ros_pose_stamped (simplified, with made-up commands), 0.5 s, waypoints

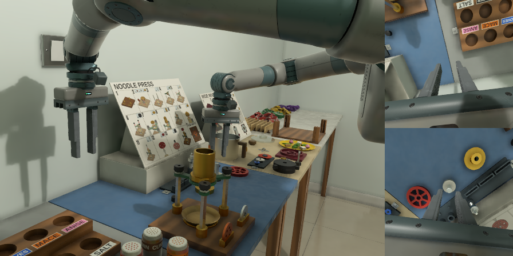R 565 -241 104, 0 0 -100, 79 62 0, 32. L 753 227 194, 0 0 -100, 12 99 0, 38. Base. Camera 151 808 449, 44 -87 -22, -89 -46 5
right_pose: {position: {x: 0.5650, y: -0.2414, z: 0.1037}, orientation: {x: 0.438, y: 0.899, z: 0.000, w: 0.000}}
right_gripper: {position: 0.0324}
left_pose: {position: {x: 0.7534, y: 0.2269, z: 0.1942}, orientation: {x: -0.061, y: -0.998, z: 0.001, w: 0.001}}
left_gripper: {position: 0.0379}
base: {forward: 0.0000, left: 0.0000, turn_left: 0.000}

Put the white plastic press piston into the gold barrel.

right_pose: {position: {x: 0.5647, y: -0.2391, z: 0.0711}, orientation: {x: 0.438, y: 0.899, z: 0.000, w: 0.001}}
left_pose: {position: {x: 0.7533, y: 0.2269, z: 0.1941}, orientation: {x: -0.061, y: -0.998, z: 0.002, w: 0.001}}
base: {forward: -0.0001, left: 0.0001, turn_left: 0.000}
